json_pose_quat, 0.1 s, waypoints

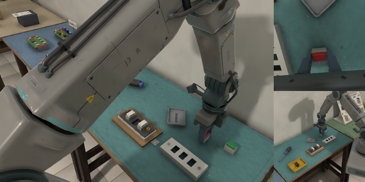R 529 -271 32, 0 -1 -100, 90 -44 1, 33. Base. Camera -13 -214 589, 75 26 -61, 34 -94 2
{"arm": {"position": [0.529, -0.271, 0.032], "rotation": [0.006, 0.850, 0.527, -0.002], "gripper": 0.033}, "base": [0.000, 0.000, 0.000]}

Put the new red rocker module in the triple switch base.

{"arm": {"position": [0.526, -0.262, 0.072], "rotation": [0.006, 0.848, 0.530, 0.004], "gripper": 0.023}, "base": [0.000, 0.000, -0.001]}
